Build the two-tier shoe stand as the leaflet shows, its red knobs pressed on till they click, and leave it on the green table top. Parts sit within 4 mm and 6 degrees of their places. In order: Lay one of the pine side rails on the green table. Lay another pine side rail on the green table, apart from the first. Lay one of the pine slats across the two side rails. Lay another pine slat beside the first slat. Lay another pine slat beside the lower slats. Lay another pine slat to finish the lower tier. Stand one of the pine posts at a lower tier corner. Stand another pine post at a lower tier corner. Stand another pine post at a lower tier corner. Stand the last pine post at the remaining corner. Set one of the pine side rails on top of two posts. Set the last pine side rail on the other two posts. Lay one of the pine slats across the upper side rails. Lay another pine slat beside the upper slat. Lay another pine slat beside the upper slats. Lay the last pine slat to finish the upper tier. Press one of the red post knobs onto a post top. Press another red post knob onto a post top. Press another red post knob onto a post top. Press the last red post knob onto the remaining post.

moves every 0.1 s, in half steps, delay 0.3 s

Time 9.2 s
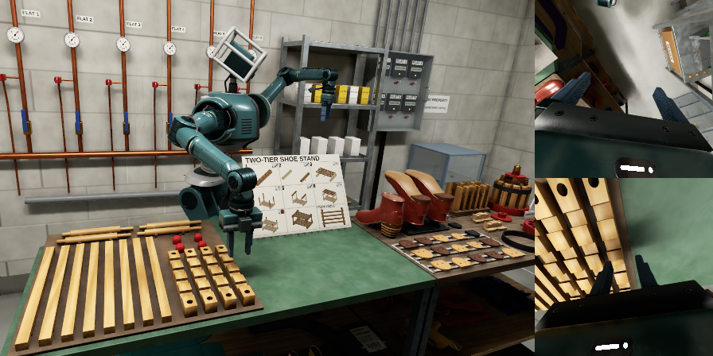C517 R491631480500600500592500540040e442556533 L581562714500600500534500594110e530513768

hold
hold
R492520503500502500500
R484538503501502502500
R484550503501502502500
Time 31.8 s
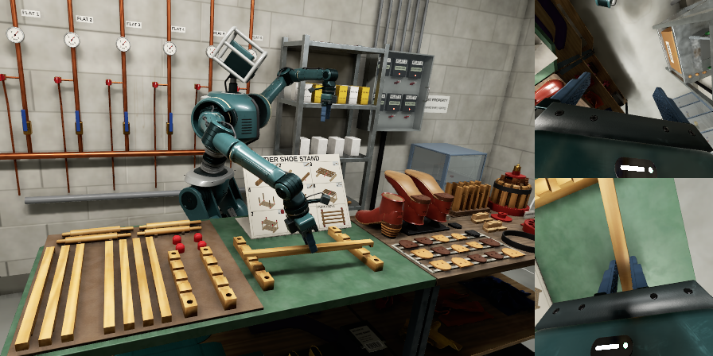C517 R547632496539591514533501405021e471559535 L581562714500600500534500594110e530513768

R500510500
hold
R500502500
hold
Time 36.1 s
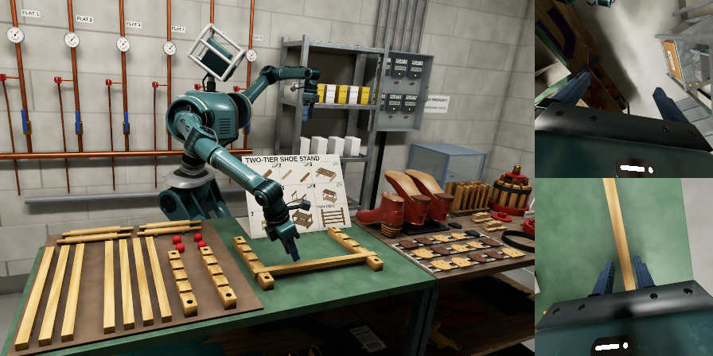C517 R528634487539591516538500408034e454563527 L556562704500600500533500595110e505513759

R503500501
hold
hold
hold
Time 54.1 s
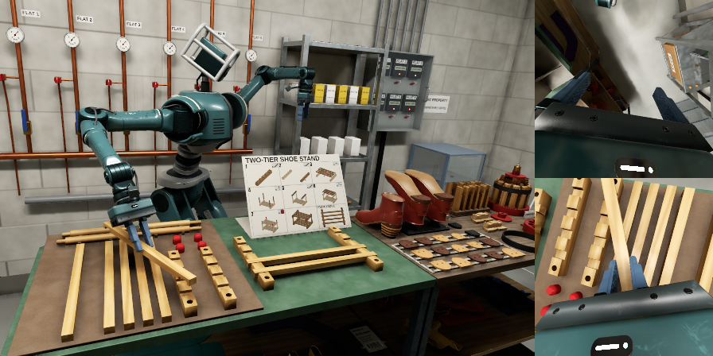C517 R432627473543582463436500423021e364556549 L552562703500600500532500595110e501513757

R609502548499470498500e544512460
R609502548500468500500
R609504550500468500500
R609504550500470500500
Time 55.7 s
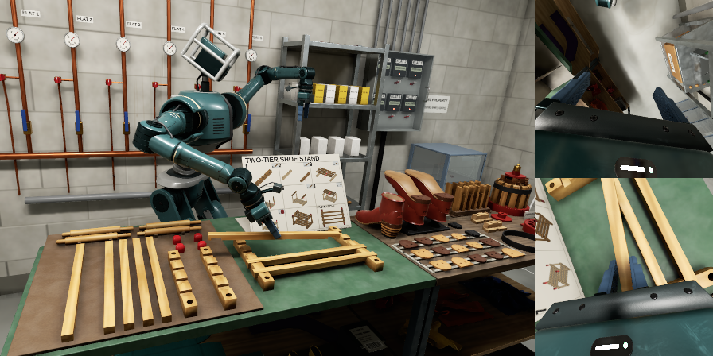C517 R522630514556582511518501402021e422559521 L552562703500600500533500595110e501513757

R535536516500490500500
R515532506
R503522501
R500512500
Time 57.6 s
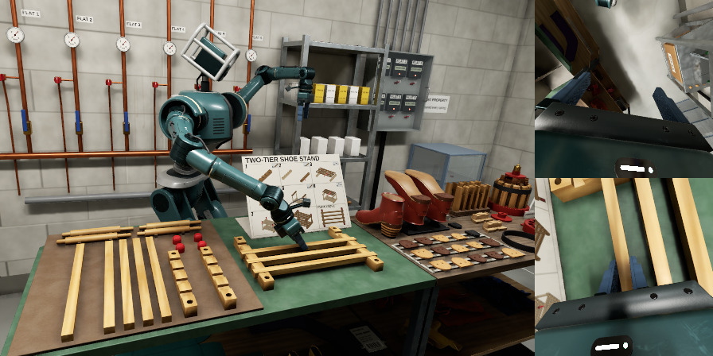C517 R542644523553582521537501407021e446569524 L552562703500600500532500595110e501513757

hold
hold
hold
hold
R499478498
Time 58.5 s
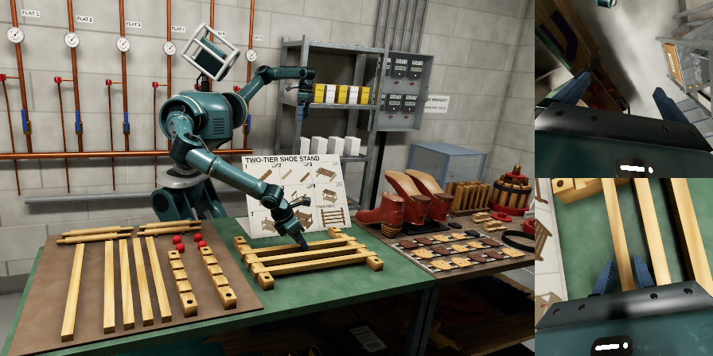C517 R542641522553582521537501407034e445568524 L552562703500600500532500595110e501513757

R403488454501528502500
R398496454501530504500
R396498452499532504500
R396498452499532504500
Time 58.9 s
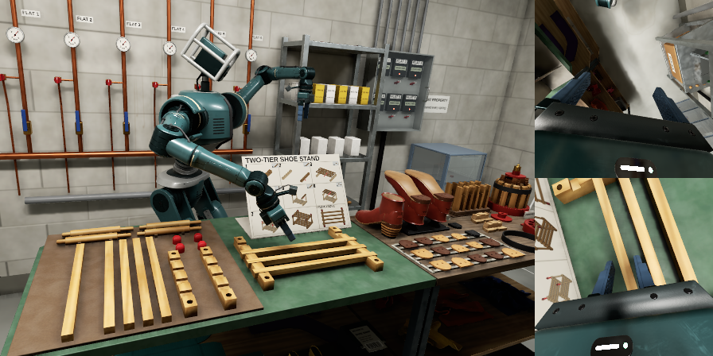C517 R528633516554583513523500403034e431562521 L552562703500600500533500595110e501513757

R398496452499530504500
R398496452501530504500
R398496452501530504500
R396498452501530504500
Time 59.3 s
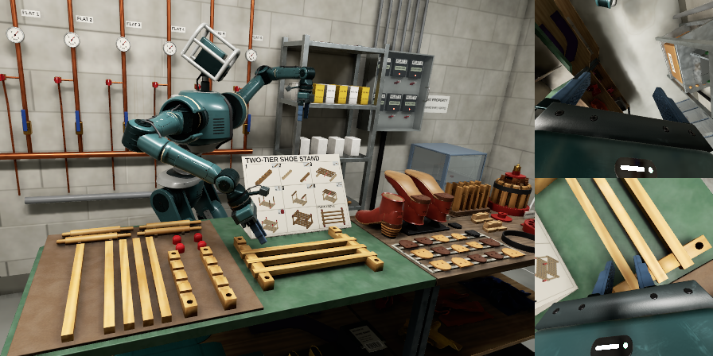C517 R506632506554584500500500400034e411559522 L552562703500600500532500595110e501513757

R396498454501530504500e428496532
R396498452501530504500e429498534
R396496452501530504500e436498536
R394498453501532504500e440494537
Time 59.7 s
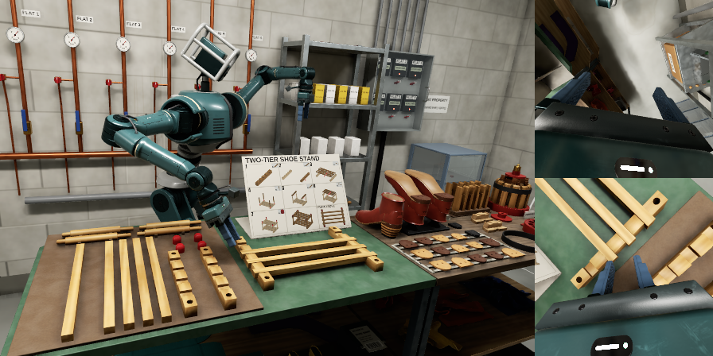C517 R484631496550586489479500402034e393558527 L552562703500600500532500595110e501513757

R394498453501532504500e447496537
R396498452501530504500e454498534
R396498454501530504500e461496534
R394502455501532504500e466496530
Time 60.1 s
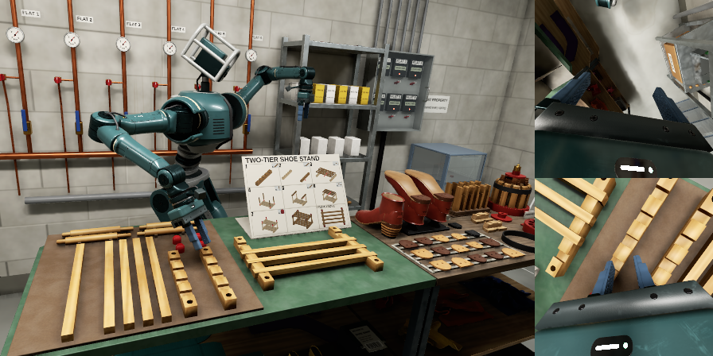C517 R462630486545587479457500410034e380557535 L552562703500600500533500595110e501513757

R394504453501532504500e470496529
R396506452503530503500e475500525
R394508455503530503500
R394508455503530503500
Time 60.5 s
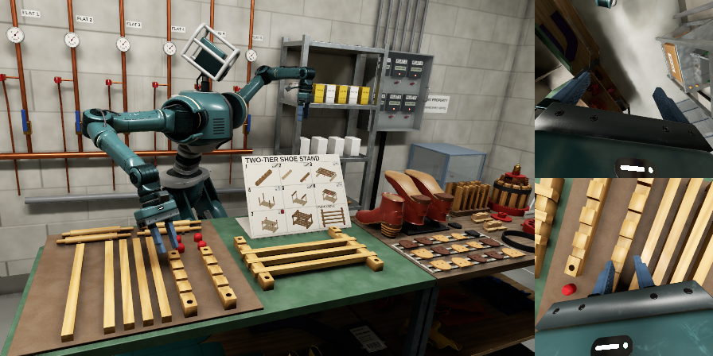C517 R440630477537588471438500422034e371556542 L552562703500600500532500595110e501513757

R394510455501530504500
R394512455501532502500
R395512457503532501500e496510501
R405510460503528501500e502516499
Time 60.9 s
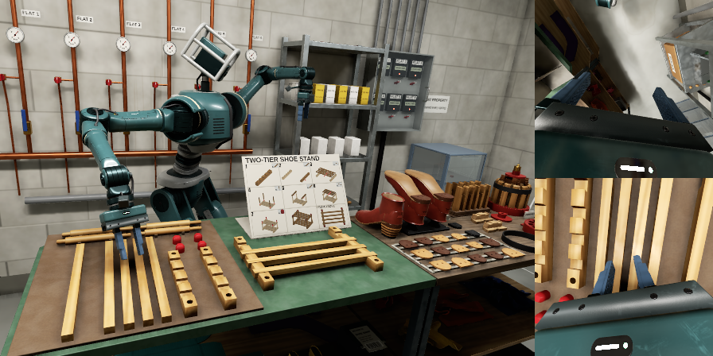C517 R418632467528590465423500437034e367556546 L552562703500600500532500595110e501513757

R417510464503524503500e505514496
R436508473501518502500
R458506480501512502500
R475502489501508502500
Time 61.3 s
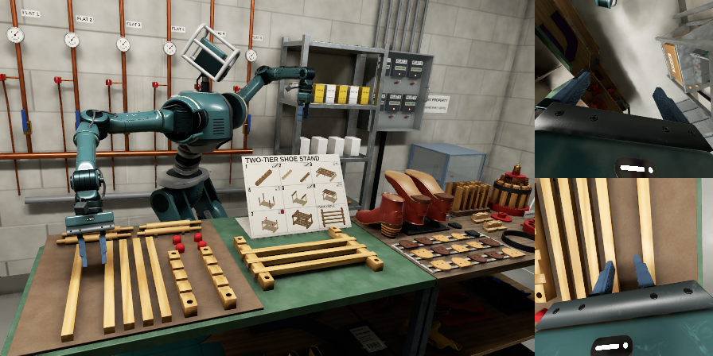C517 R397634459520590462411500455034e366558547 L552562703500600500532500595110e501513757

R488500496
R495500497
hold
hold
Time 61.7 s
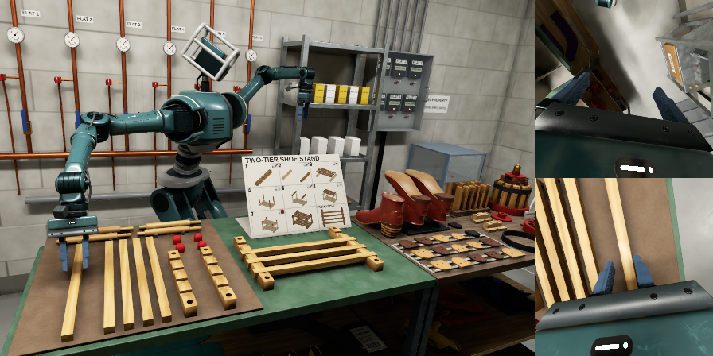C517 R389635455515591461407500462034e367560546 L552562703500600500532500595110e501513757

hold
R500524500
R500546500
R500554500
R500542500
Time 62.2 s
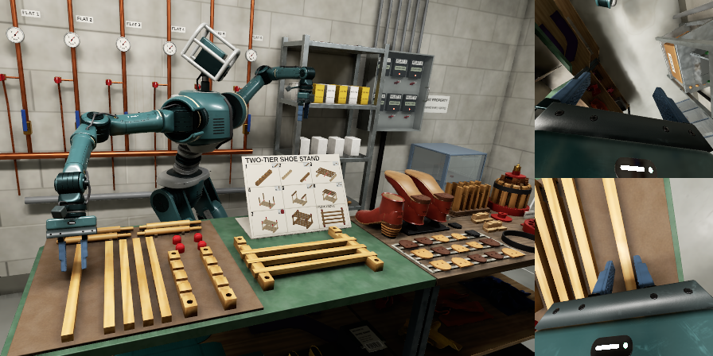C517 R389635455515591461407499462034e367560545 L552562703500600500532500595110e501513757

R500524500
R500508500
hold
R500500500500500500466
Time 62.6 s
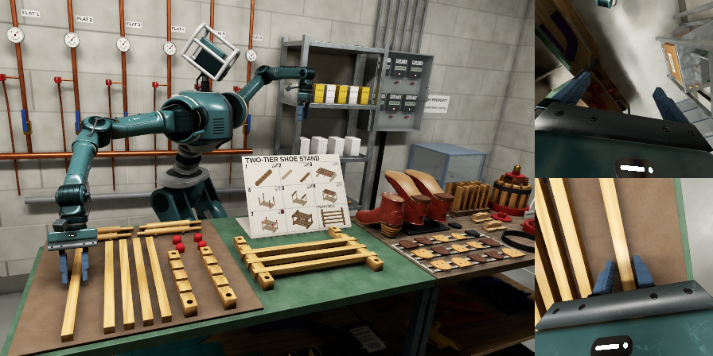C517 R389644455515591461407499462034e369563543 L552562703500600500532500595110e501513757

hold
hold
hold
hold
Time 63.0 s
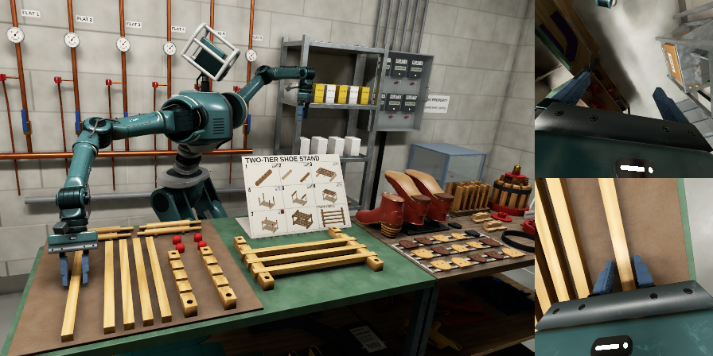C517 R389645455515591461407499462034e370564543 L552562703500600500532500595110e501513757

hold
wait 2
R501470502
R506440504e482476516
R527428516500492500500
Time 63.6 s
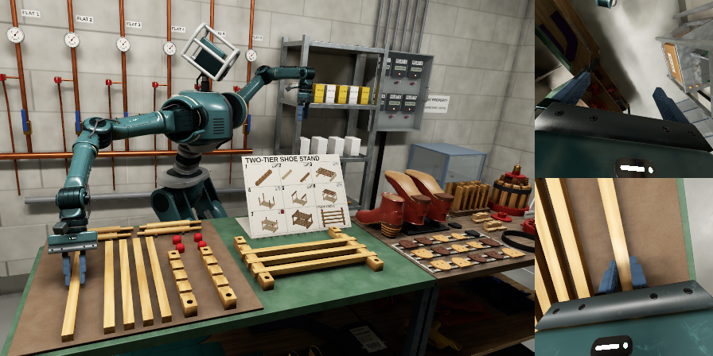C517 R389645455515591461407499462021e370564543 L552562703500600500532500595110e501513757

R554438529500484500500
R581464541500476500500
R597488550500472500500
R602498553499470498500e496494506
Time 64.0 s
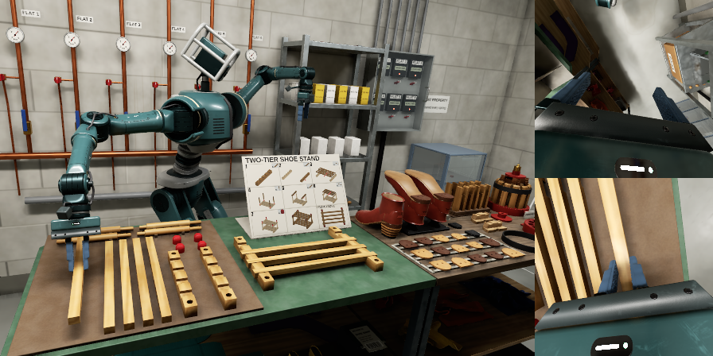C517 R393634457517591462409499459021e367560546 L552562703500600500532500595110e501513757

R600500553501468497500
R600500553502468499500
R600500555500470500500
R602500555500470500500e517498482
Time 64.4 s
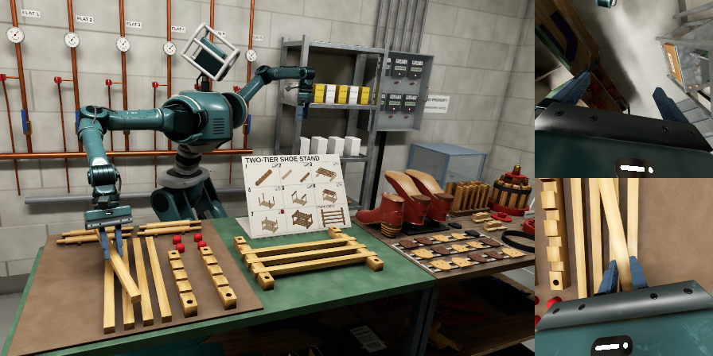C517 R412631467524591465419499442021e365555548 L552562703500600500532500595110e501513757

R602498555500470500500e520502479
R600500553502470499500e523506475
R600498553499470498500e530506471
R600500555500468500500e532504470
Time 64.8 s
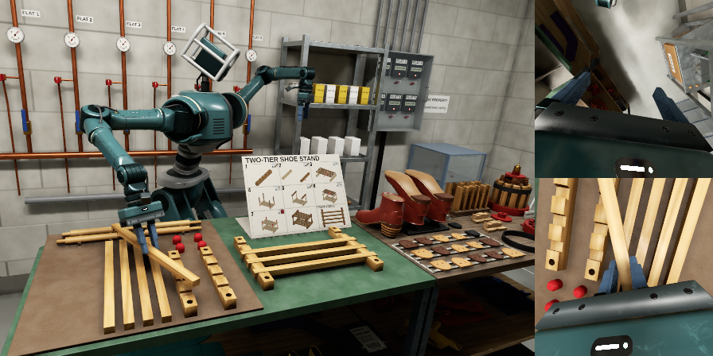C517 R433631478531591472434499425021e368554545 L552562703500600500532500595110e501513757

R599500556500470500500e541506465
R598500554502470499500e545508464
R600498553501470497500
R600498555500470500500
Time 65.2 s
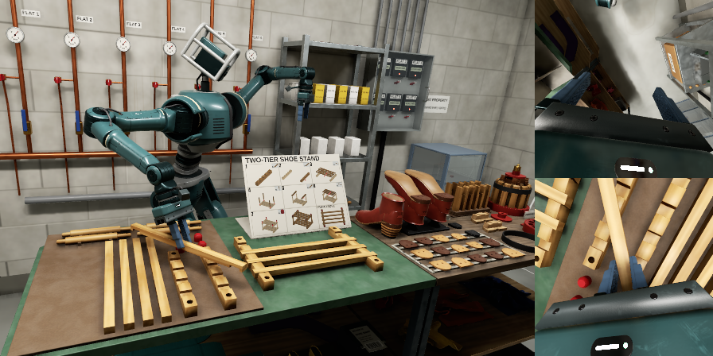C517 R454631490536591479452499412021e374555539 L552562703500600500532500595110e501513757

R599498556500470500500
R598498554500470500500
R598500554500470500500
R598500554500470500500
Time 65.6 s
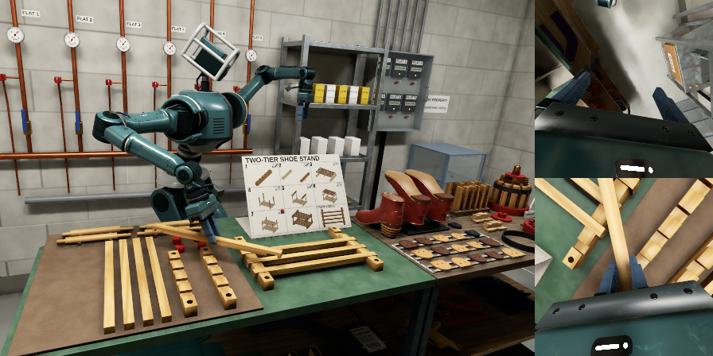C517 R472631500540591487469500405021e385556531 L552562703500600500533500595110e501513757

R599500556499470498500
R597498556499470498500
R598498554500470500500
R598498554500470500500
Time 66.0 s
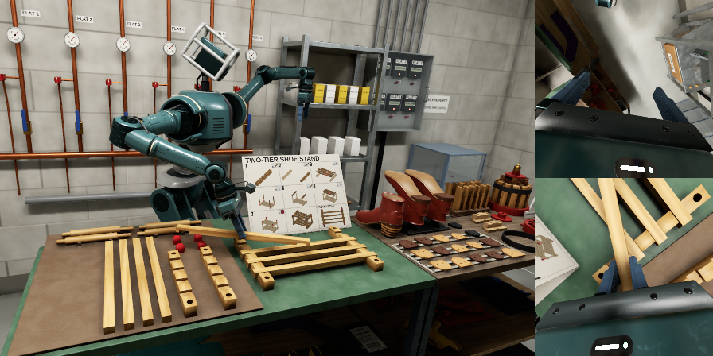C517 R496632513541591497493500400021e400558524 L552562703500600500532500595110e501513757

R598498554500470500500
R594498553500470500500e599504501
R590502550500472500500e593502507
R577512542499476498500e582508511
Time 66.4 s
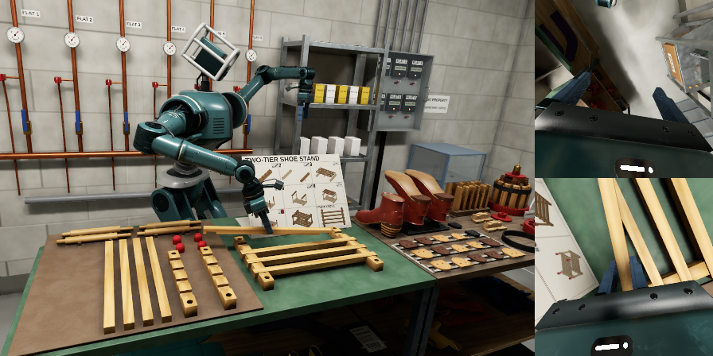C517 R516632524541591506515500401021e419560521 L552562703500600500532500595110e501513757

R557528532499482498500
R531534517
R513530506500496500500
R503520501
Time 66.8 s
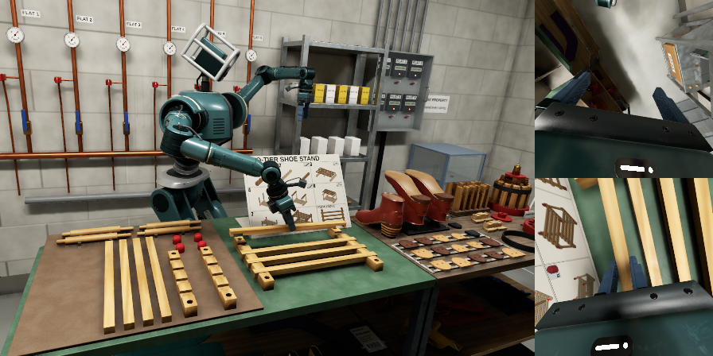C517 R534633534539591514534500406021e439562522 L552562703500600500532500595110e501513757

R501510502
R500504500
hold
hold
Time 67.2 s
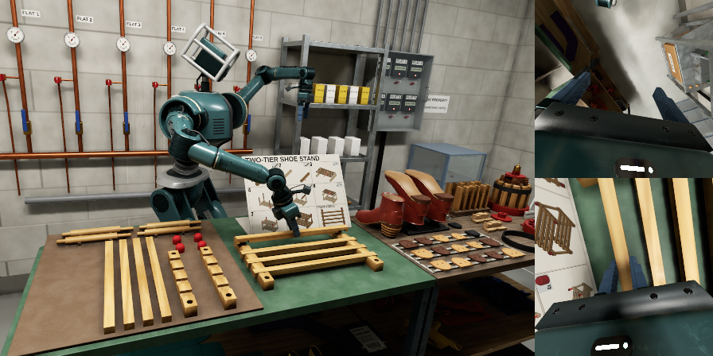C517 R537639536538591515537500407021e444565524 L552562703500600500532500595110e501513757

hold
R500510500
R500522500
R500530500502500499500
R500526500
